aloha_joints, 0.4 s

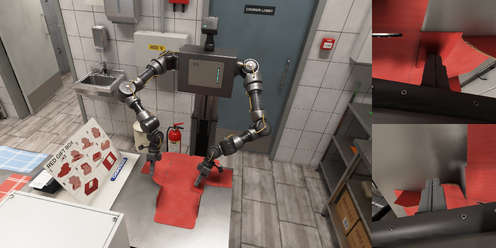R joints 78 26 -114 87 -42 -33 52, 628 -197 941, 50 4 -87, -87 -2 -50, 0. L joints 46 21 -68 79 -36 -38 19, 611 59 904, 48 -36 -80, 87 13 47, 0. Torso joints 908. Base. Camera 1516 159 1930, -81 -16 -57, -21 98 4
[0.801, 0.358, -1.188, 1.384, -0.630, -0.659, 0.333, 0.00, 1.368, 0.459, -1.982, 1.519, -0.725, -0.577, 0.899, 0.00, 0.908, 0.000, 0.000, 0.000]

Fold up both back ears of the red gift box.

[0.800, 0.351, -1.191, 1.365, -0.627, -0.651, 0.327, 0.05, 1.339, 0.429, -1.979, 1.478, -0.725, -0.593, 0.891, 0.05, 0.908, 0.000, 0.000, 0.000]
